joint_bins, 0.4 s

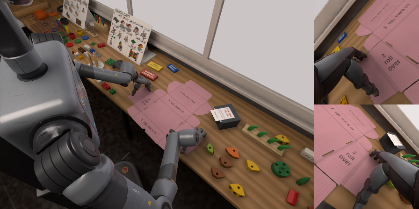R joints 23 35 -60 88 20 -45 37, 530 -96 807, -8 -5 -100, 89 44 -10, 96, tips 17 -37 106, 32 130 106, 6 132 107, -21 131 104. L joints -15 47 -23 108 17 -54 43, 418 352 827, -19 -2 -98, -97 -17 19, 96, tips 17 13 121, 29 -107 123, 6 -111 123, -18 -107 121. Torso joints 799. Base. Camera 187 -426 1710, 25 56 -79, 91 -41 0

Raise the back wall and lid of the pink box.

120 151 128 167 132 125 118 255 128 128 128 128 128 128 128 128 128 128 128 128 132 141 128 144 149 128 109 255 128 128 128 128 129 128 128 128 128 128 128 128 128 128 128 128
